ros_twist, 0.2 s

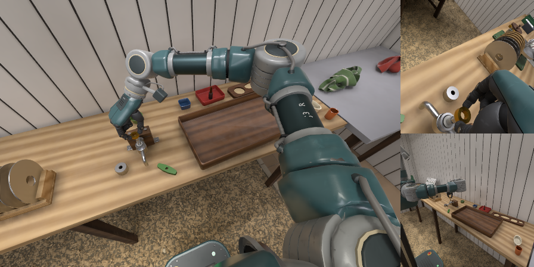R 509 56 150, 1 0 -100, -32 95 -1, 11, tips 15 29 124, 16 64 125, 7 45 62, -10 43 55, -22 42 51. Base. Head -21 52. Camera 124 -29 579, 57 -22 -79, -36 -93 0

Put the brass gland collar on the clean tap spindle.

twist: {linear: {x: 0.005, y: -0.004, z: -0.010}, angular: {x: 0.00, y: 0.00, z: 0.00}}
gripper: {position: 0.000}
thumb: {thumb_x: 0.000, thumb_y: 0.000, thumb_z: 0.000}
index: {index_x: 0.000, index_y: 0.000, index_z: 0.000}
middle: {middle_x: 0.000, middle_y: 0.000, middle_z: 0.000}
ring: {ring_x: 0.000, ring_y: 0.000, ring_z: 0.000}
little: {little_x: 0.000, little_y: 0.000, little_z: 0.000}
cmd_vel: {linear: {x: 0.000, y: 0.000}, angular: {z: 0.00}}
head: {pan: 0.00, tilt: 0.00}
